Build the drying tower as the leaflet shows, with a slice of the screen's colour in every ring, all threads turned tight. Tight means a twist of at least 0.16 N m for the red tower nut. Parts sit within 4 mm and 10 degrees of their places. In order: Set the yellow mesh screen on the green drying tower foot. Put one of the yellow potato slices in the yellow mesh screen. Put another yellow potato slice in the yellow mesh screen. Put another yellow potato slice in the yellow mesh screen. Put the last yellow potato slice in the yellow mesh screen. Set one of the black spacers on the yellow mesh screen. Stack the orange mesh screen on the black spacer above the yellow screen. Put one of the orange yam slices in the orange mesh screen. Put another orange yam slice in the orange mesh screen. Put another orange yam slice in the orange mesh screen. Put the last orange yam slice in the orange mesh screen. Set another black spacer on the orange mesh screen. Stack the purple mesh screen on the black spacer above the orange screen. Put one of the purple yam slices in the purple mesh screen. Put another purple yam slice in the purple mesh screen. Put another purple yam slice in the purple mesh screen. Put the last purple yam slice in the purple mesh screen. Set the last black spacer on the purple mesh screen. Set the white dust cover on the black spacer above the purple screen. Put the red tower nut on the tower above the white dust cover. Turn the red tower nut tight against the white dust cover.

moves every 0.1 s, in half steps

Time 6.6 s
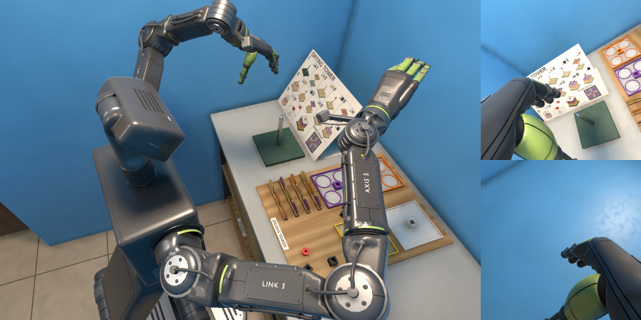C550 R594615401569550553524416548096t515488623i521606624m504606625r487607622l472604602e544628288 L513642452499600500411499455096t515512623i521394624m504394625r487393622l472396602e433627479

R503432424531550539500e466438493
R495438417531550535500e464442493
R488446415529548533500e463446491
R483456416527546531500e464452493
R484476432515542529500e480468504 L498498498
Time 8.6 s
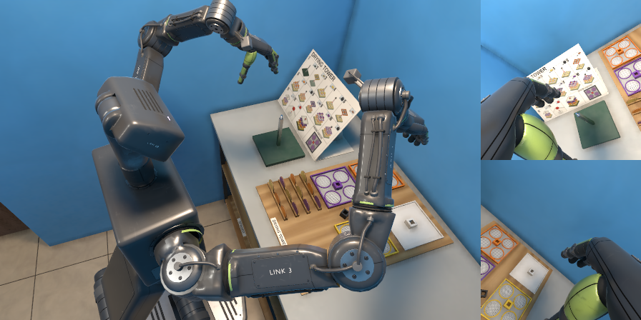C550 R587638380505600501590495543096t515488623i521606624m504606625r487607622l472604602e549635306 L513642452499600500411500455096t515512623i521394624m504394625r487393622l472396602e433627479

R494510497497494508500e503510508
R496504498
hold
R498498498500500500500
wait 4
R496496498
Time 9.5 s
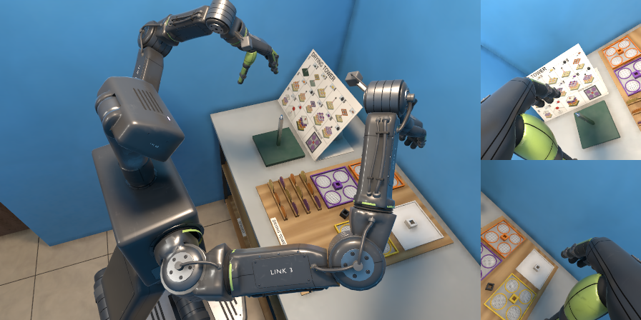C550 R587641379500600499589501546096t515488623i521606624m504606625r487607622l472604602e550636307 L513642452499600500411499455096t515512623i521394624m504394625r487393622l472396602e433627479

hold
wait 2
Rm500499500
Ri498500500m500485500r500492501l500499501
Ri496500500m500453485r500462496l502480507
Ri495500500m501446465r502438471l505448498
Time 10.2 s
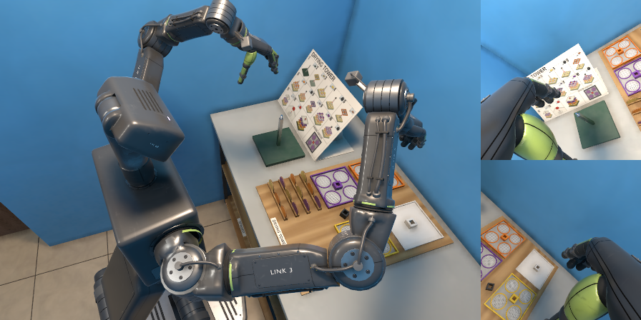C550 R586640379500600499589501546092t515488623i519606624m504584623r487592623l472598605e549636307 L513642452499600500411499455096t515512623i521394624m504394625r487393622l472396602e433627479

Rm502460454r502448450l507438471
Ri498500500m502484466r503476452l505461452
Rl502488463
Rm501499494l500501484
Rm500499498r500500498
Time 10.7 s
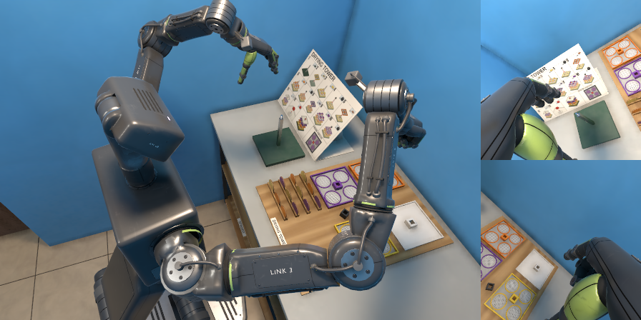C550 R586640379500600499589501546072t515488623i515605624m506544575r490540567l479539562e549636307 L513642452499600500411500455096t515512623i521394624m504394625r487393622l472396602e433627479

R496498496t500511501i500489501l500501498 L492512495500504502500
Ri500489502 L481538490501510506500
R494498495t500514501i500486501 L471564485499514512500
Rt500512500i500488500 L465586483496516518500
Rt500513500i500489500 L464596481492516521500
